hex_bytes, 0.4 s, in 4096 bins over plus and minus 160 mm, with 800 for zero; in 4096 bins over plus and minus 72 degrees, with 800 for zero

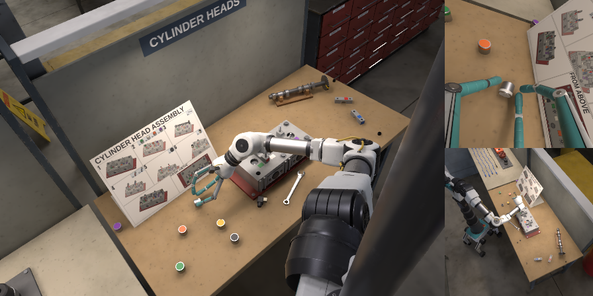R -206 1070 728, -69 71 -16, -23 0 97, 28, tips 0 -45 200, 7 4 200, -8 4 199. Base. Camera 1952, -8 75 66, 99 10 0

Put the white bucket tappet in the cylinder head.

7617E889E800800800D65800800800800800800800800800800800800
